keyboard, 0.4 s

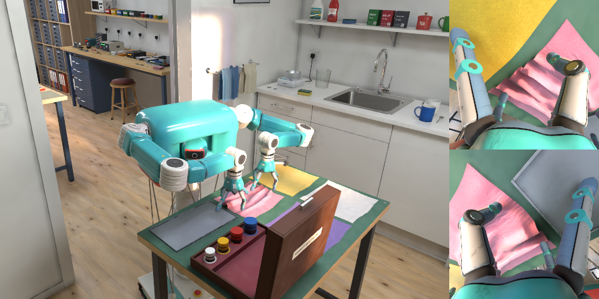R 53 818 1290, -1 100 1, -73 -1 69, 92, tips 0 -53 123, 93 0 112, 0 53 124, -94 0 111. L 203 813 1449, -1 100 1, 72 1 -69, 93, tips 0 53 123, 93 0 112, 0 -53 123, -93 0 111. Base. Camera 847, 1 41 91, 100 -2 0

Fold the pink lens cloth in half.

R> a3 r2 w3 x25 thumb 0 14 0 index 1 0 0 middle 0 -14 0 ring -1 0 -1 L> a2 r2 w1 x27 thumb 0 -14 0 index 2 0 -1 middle 0 15 0 ring -1 0 -1
